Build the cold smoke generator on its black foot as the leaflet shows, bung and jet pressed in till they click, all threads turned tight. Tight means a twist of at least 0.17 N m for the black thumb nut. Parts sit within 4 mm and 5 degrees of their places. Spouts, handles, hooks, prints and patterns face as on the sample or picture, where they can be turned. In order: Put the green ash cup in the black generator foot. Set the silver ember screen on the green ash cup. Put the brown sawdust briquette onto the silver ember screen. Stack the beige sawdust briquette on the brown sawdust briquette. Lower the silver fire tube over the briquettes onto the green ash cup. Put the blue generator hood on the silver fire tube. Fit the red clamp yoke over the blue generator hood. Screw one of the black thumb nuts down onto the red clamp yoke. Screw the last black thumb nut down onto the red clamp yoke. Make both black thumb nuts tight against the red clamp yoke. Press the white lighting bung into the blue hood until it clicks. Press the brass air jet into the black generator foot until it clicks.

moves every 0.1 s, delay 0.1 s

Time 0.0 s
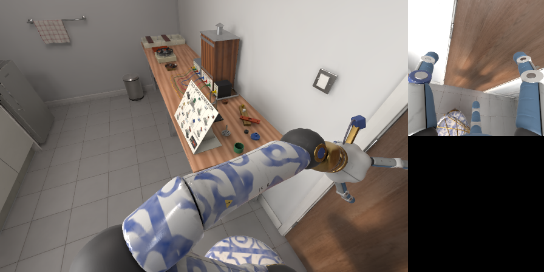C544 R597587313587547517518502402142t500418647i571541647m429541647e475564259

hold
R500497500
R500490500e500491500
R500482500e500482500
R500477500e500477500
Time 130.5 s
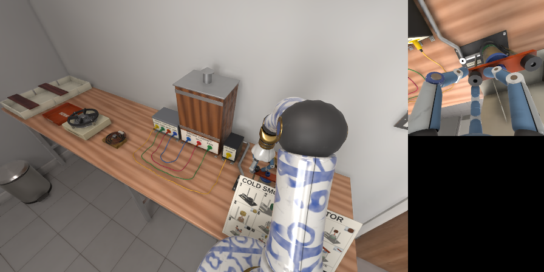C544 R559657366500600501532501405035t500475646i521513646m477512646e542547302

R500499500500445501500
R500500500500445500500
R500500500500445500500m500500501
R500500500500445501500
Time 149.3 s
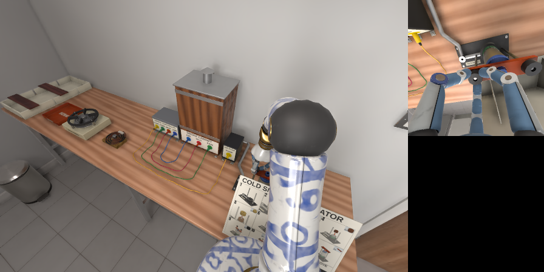C544 R559657366500600501511501401022t500481646i516505646m484514646e535547303

R500499500500521500500t500499500i500502500m499497500
R500500500500506500500t500498500m498497500
Rt500498500i501502500m498498500
Rt500497500i501502500m498499500
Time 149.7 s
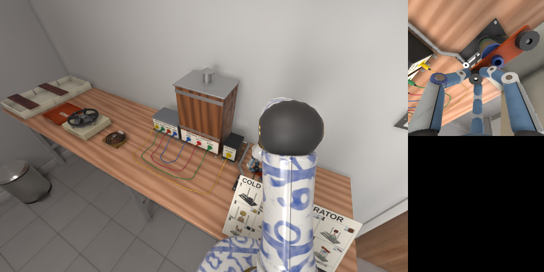C544 R559657366501600501482502402025t500480646i518506646m482514647e534548303

Rt500497500i502502500m497500500
Rt500496500i505504500m495501500
Rt500497500i504504500m496500500
Ri503504500m498499500
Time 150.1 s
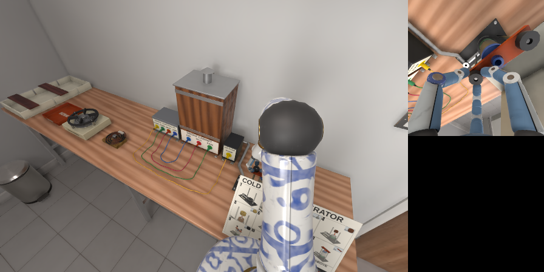C544 R559657366501600501482502402030t500477646i519508646m480514647e534548303

R500499500500491500500
R500499500500472500500t500499500
R500500500500457501500
R500500500500452501500i500501500
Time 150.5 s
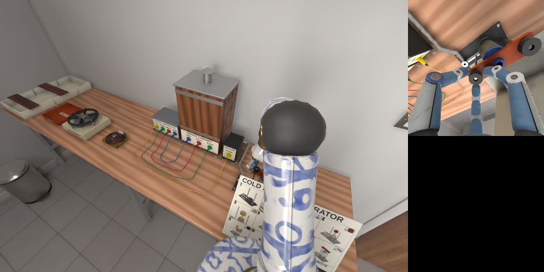C544 R559657366501600501501501400036t500475646i522512646m477513647e535547303

R500500500501451500500e515498496
R500499500501451500500
R500499499500452501500t500504500i496498500m504497500
R500500500500452501500
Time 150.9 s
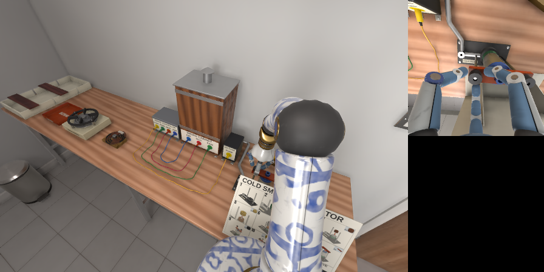C544 R559657366500600502567502426036t500474646i522513646m477513647e541546302

R500500500500460500500t500504500m504497500
R500500500500480500500t500504500i496498500m505498500
R500500500500503500500t500504500i496498500m505498500
R500500500500526500500t500499500m502499500
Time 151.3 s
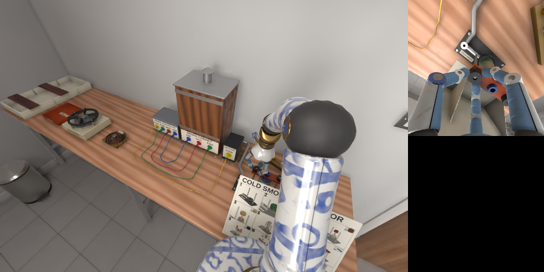C544 R559657366499600501595501470026t500478647i518510646m482510647e544546301

R501500500500540500500i499499500m500500499
R500500500500544500500t500505498i496498498m506495497
R500500500500536500500t500504499i498499499m504497498
R500500500500519500500t500501500i500501500m501500500
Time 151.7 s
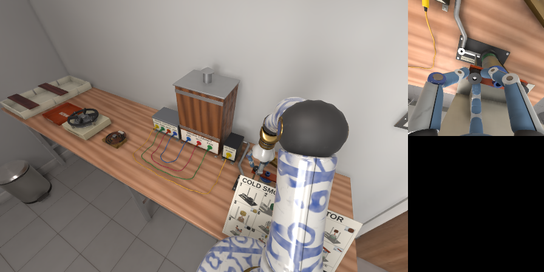C544 R559657365499600501565502424024t500479646i516509646m483512647e540547302

Rt500498501i501501501m498499501
Rt500497500i502502500m497500500
R500500500500500500500t500497500i503502500m497500500
Rt500497500i504502500m497500500
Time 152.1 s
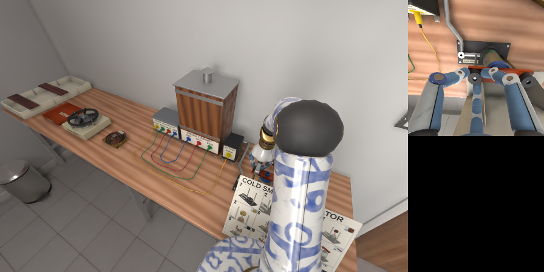C544 R559657366499600502557502418027t500477647i517510647m482513648e540547302

Rt500497500i505503500m495501500
Rt500499500i504502500m496501500
R500499500t500506500i496497500m505496499
Rt500506499i496498500m505496499
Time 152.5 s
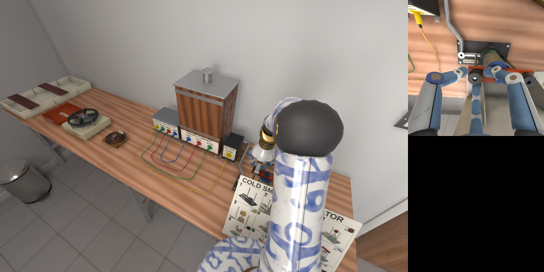C544 R559657366499600502557502418035t500474647i521513646m478513647e540547302

Rt500506499
Rt500503500i496497500m501499500
Rt500501500i496497500
Ri496497500
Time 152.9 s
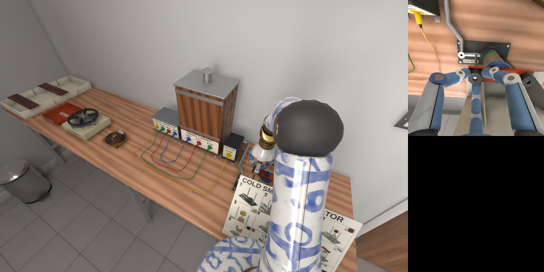C544 R559657366499600502557502418026t500479647i517510647m481511647e540547302

Rt500502499i499500499m502499499
Rt500511495i488494493m514492493
Rt500521489i477487484m526485484
Rt500528484i468481475m534480475
R500499500500503500500i470482476
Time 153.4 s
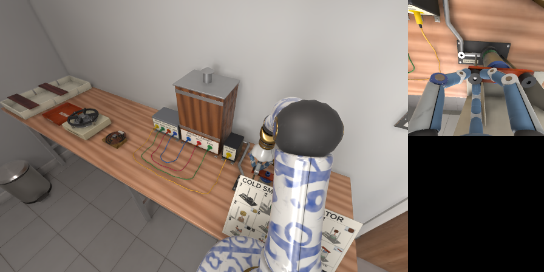C544 R559657365499600502557502418021t500481646i514508645m483511646e540547302

R500499500500510500500i470482477m532480476
R500499500500516499500m530479476
R500499500500520499500t500525486i472484479m527479478
R500499500500521500500i470485478m527478478
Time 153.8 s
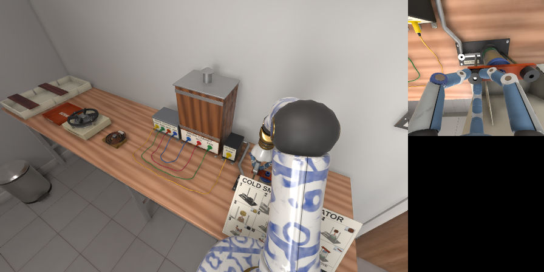C544 R559657365500600502543502410020t500481646i515506646m485512646e539547302

R501499500500522500500t500527485i467485476m528477477
R501499500500522500500i467487476m526476478
R501499500500522500500i466488476m526475477
R500499500500522500500t500526485i468490477m526472476
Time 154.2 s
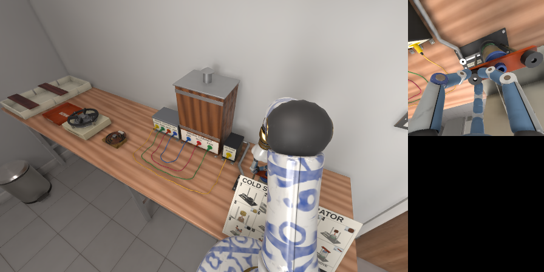C544 R559657365500600502512502401019t500482646i514503645m486515646e537547302

R499499500499522500500
R499499500499521500500i468493478m524469476
R499499500500519499500i467495478m522467476
R499499500500515499500i467496479m521466476
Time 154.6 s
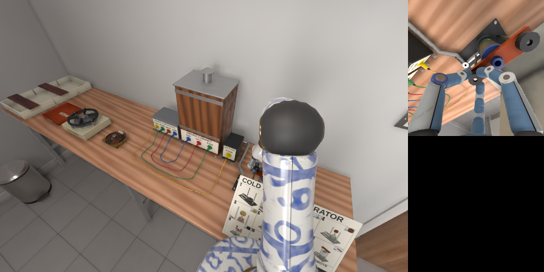C544 R559657365500600501480501402019t500482646i515501645m489517645e534548303

Rt501526485i466497479m521465476e494501501
R500499501500502500500
Rt501526484i466499479m520464475
hold
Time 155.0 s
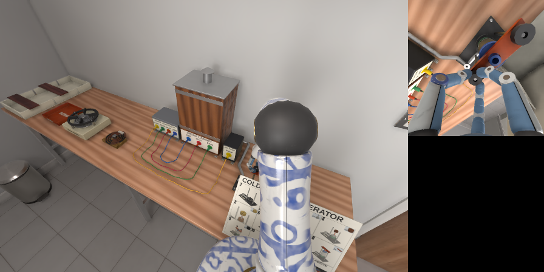C544 R559657365501600501471501404019t500483646i515502645m488516645e532548303

R499499501t501515493i480495490m514477488
Rt500501499i498499499m502498499
Rt500499500i501500500m500501500
Rt500499500i501501500m499500500
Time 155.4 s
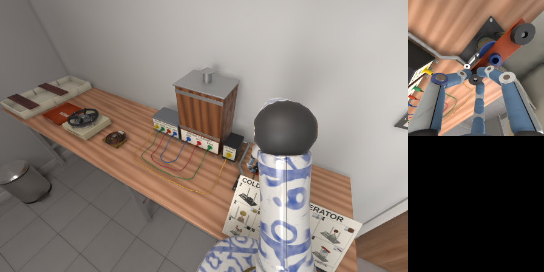C544 R559657365501600501470501404022t500481646i516502645m488518646e532548303

Rt500498500i500501499m498500500
Rt500497500i501501499m497500500
Rt500493500i506507500m492500500
Ri507509500m490497500
Ri506510501m492496500
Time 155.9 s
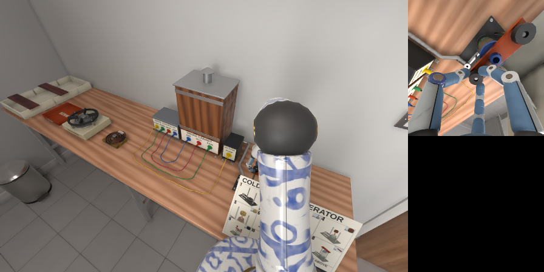C544 R559657366501600501471502404031t500476646i520505645m483518646e532548303

Rt500499501i502506501m496496501
hold
hold
Rm500499500
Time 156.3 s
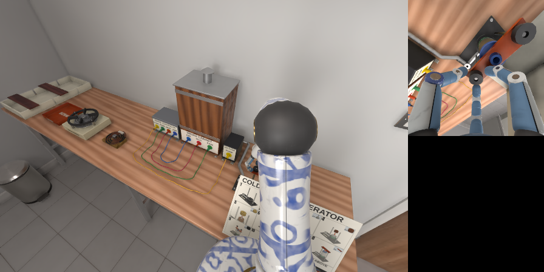C544 R559657366501600501471502404038t500474647i524513646m477514647e532548303

Rt500499500
hold
R500499500500492500500t500501500i499500501e497500500
R500499500500476500500t500501500i499500500
R500500500500464500500
R501500500500460500500
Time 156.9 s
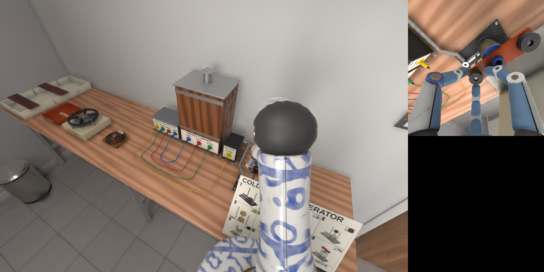C544 R559657366501600501494501400037t500474647i523513647m477514647e532548303

R501500500500460501500
R500500500500460501500
R500500500501467500500
R500499500501483500500
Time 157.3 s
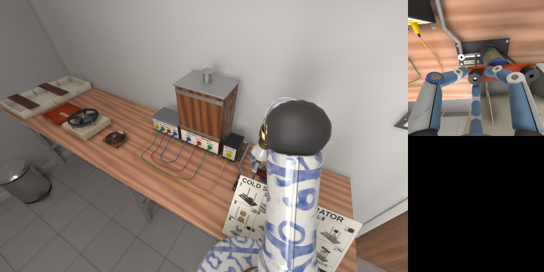C544 R559657366500600501550501414037t500474647i523513646m477514647e537547303

R500499499500495500500
hold
R500500500t500506500i496498500m504497500
hold
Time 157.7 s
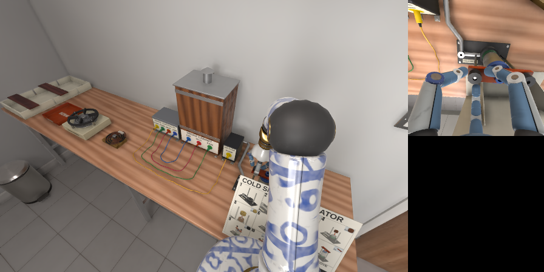C544 R559657365500600501558501419037t500474647i523513646m477514647e538547302

Rt500506500m504497500
Rt500501500i496498500m505497500
Ri496498500m505498500
Ri496498500m501500500
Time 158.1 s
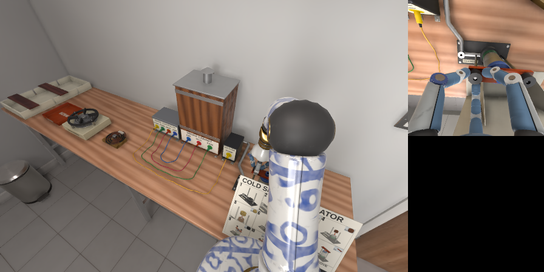C544 R559657366500600501558501419026t500478647i518510646m482510647e538547302

Ri496498500
Ri496497500
Rt500506498i495497498m508495497
Rt500516493i484490490m521488489
Rt500522489i477487484m527484483
hold
R500499500500503500500
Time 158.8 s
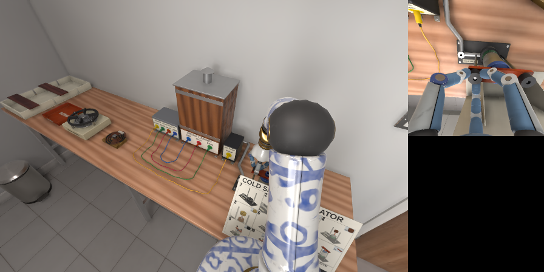C544 R559657365500600501558501419021t500480647i514508646m483510647e538547302

R500499500500510500500
R500499500500516500500
R500499500500520500500
R500499500500522500500t500519490i477490485m523482484
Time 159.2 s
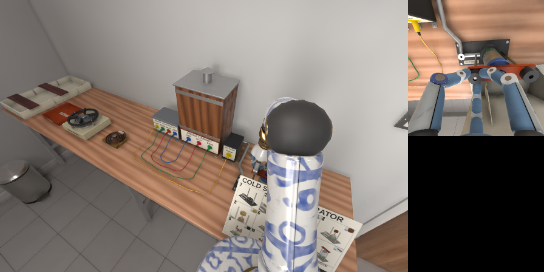C544 R559657365500600501544501410021t500481646i515506646m485512646e537547302

R500499500500522500500t500520490i474491484m523480483
R500499500500522500500t500522488i471491481m525476480
R501499500500522500500t500524486i467491478m526473477
R500499500500522499500t500526485i466491476m526471475
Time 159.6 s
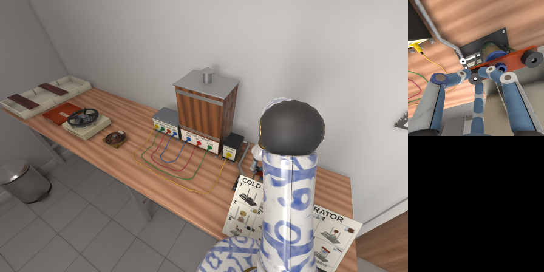C544 R559657365500600502512502401021t500481646i516504645m488515646e534548303

R500499500500522499500i465492476m524469475
R499499501500521500500i468494478m523467475
R498499501500519500500i469496479m522466475e491503502
R498499501500514500500i469498480m521464474
